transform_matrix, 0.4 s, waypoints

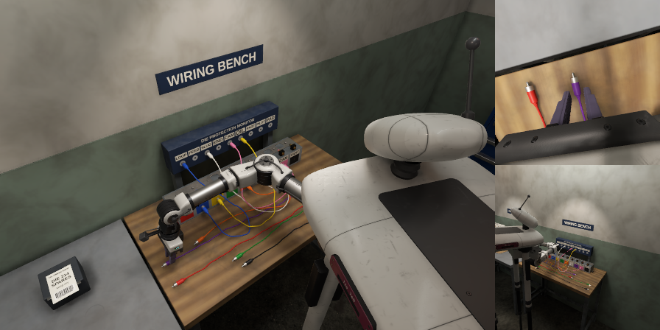R 470 554 893, -7 15 -99, 94 35 -1, 24. Base. Camera -212 439 1872, 73 -19 -65, -26 -97 -1
matrix: -0.343 0.937 -0.065 0.470 0.924 0.349 0.154 0.554 0.167 -0.008 -0.986 0.893; gripper: 0.024
base: 0.000 0.000 0.000

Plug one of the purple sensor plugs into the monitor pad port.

matrix: -0.343 0.937 -0.064 0.469 0.924 0.349 0.156 0.557 0.169 -0.006 -0.986 0.878
